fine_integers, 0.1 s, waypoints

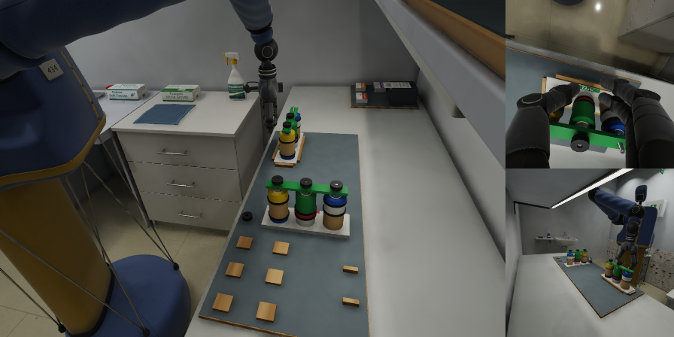R 745 83 118, 0 0 -100, 22 98 0, 33, tips 0 -28 177, 15 27 178, -15 27 178. Camera 561 -896 600, 9 82 -56, 98 -16 -8
74534,8298,11779,3486,31212,-58,3251,0,-2832,17658,1517,2663,17809,-1517,2675,17819

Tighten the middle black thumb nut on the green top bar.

74592,8258,12735,244,31470,-183,3303,0,-2824,17634,1517,2715,17805,-1517,2797,17794
